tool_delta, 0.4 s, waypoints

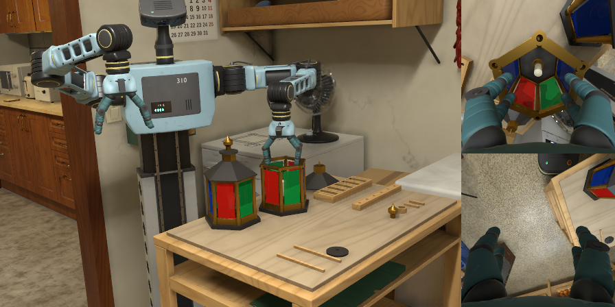R -289 243 1358, 0 100 0, 95 0 32, 112, tips 19 -66 131, 19 66 131, -19 66 131, -19 -66 131. L 145 443 1682, 0 100 1, -98 0 21, 78, tips 19 48 131, 19 -46 131, -19 -47 132, -19 47 131. Base. Camera 616, -1 24 97, 100 6 0

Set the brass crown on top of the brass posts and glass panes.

R500500500500500500500 L500500504500500500526t500497499i500499499m500499499r500499499 B500500500
